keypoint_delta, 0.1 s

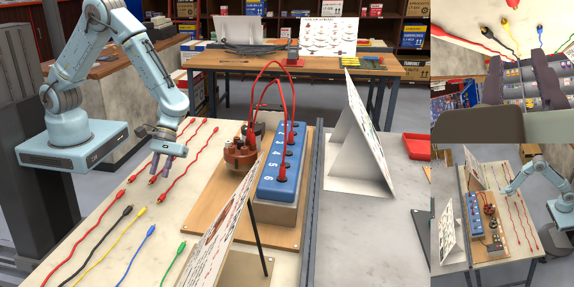R -185 487 860, -27 77 -58, 90 0 -43, 30. Base. Camera 575, -1 43 90, 100 3 0

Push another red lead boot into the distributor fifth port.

R491539505511486474516486486 B500500500
